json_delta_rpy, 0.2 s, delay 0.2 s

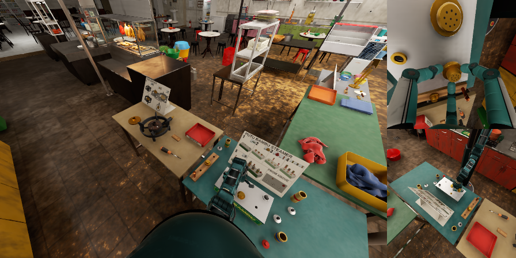R 453 -207 122, -9 30 -95, -29 90 31, 42, tips 0 -29 152, 26 15 152, -25 14 152. Base. Camera 111 5 971, 69 4 -72, 6 -100 0

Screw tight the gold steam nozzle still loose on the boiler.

{"arm": {"position": {"x": 1.3, "y": 0.1, "z": -0.2}, "rotation": {"roll": -0.1, "pitch": -0.4, "yaw": 3.8}}}
